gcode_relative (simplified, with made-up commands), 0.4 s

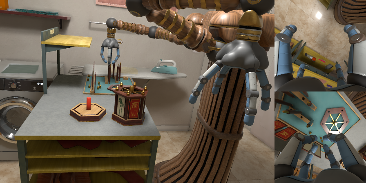R 655 -384 211, -1 1 -100, 0 100 1, 34, tips 0 -27 179, 26 0 179, 0 27 179, -27 0 179. L 201 655 341, 0 0 -100, 0 -100 0, 195, tips 0 110 179, 110 0 179, 0 -110 179, -110 0 179. Base. Camera 512 1218 544, -6 -94 -33, -99 2 10

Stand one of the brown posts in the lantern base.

T1 G91 G1 X-1.0 Y-60.9 Z-2.0 A0.0 B0.0 C0.0 S33.7
T2 G91 G1 X0.0 Y-0.3 Z0.2
